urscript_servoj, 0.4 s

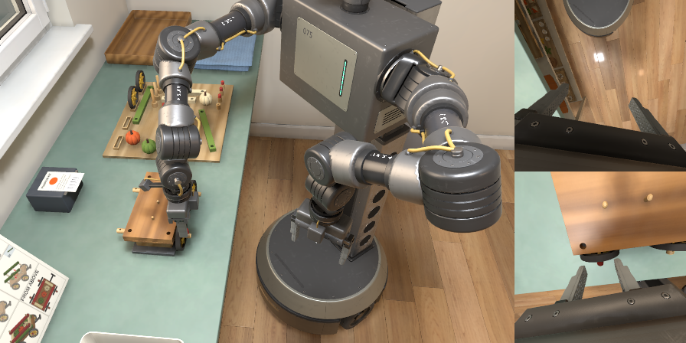R joints 94 -8 -118 65 -65 15 20, 568 7 863, 1 0 -100, -56 -83 0, 50. L joints 115 45 -126 140 -65 -3 -157, 364 298 941, 0 0 -100, -41 91 0, 110. Torso joints 738. Base. Camera 788 675 1761, -39 -58 -72, -83 56 0
servoj([1.6328, -0.1452, -2.0578, 1.1288, -1.1406, 0.2551, 0.3408]) # right
rq_move(139) # right
servoj([2.0005, 0.7816, -2.2040, 2.4490, -1.1334, -0.0451, -2.7335]) # left
rq_move(0) # left
set_torso([0.738])
set_base([0.000, 0.000, 0.0000])

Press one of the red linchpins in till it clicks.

servoj([1.7255, -0.1691, -2.1890, 1.1535, -1.0569, 0.3391, -0.1941]) # right
rq_move(24) # right
servoj([2.0007, 0.7809, -2.2039, 2.4496, -1.1334, -0.0455, -2.7321]) # left
set_base([0.000, 0.000, 0.0001])
